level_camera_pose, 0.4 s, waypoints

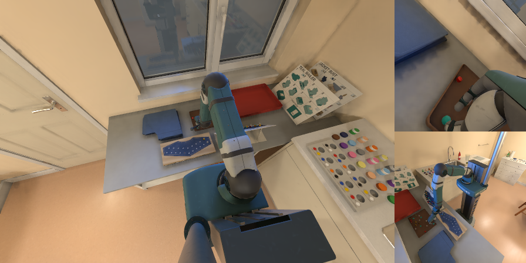R 5 893 577, 0 100 0, -25 0 97, 10, tips 15 29 125, 15 65 126, 6 44 74. Base. Camera 933, 0 86 51, 100 0 0
R501723394500600500475500597010t500500500i500500500m500500500 B500500500

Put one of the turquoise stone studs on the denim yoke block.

R500726396500600500475500597010t500499500i500499500m500499500
